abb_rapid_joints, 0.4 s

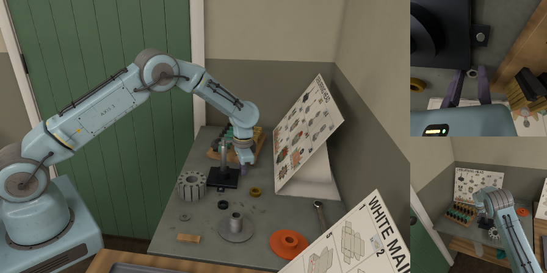R joints 9 56 -2 75 -13 57 2, 678 -107 14, 0 0 -100, 48 88 0, 27. Torso joints 480. Camera 63 -749 606, 52 71 -47, 81 -59 -1
MoveAbsJ [8.8,55.8,-1.9,75.1,-13.3,57.4,2.0], vmax, fine, tool0;
g_MoveTo 27.1;
Set_torso [480.4];

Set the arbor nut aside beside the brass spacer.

MoveAbsJ [8.8,55.7,-1.9,75.1,-13.3,57.4,2.0], vmax, fine, tool0;
g_MoveTo 0.0;
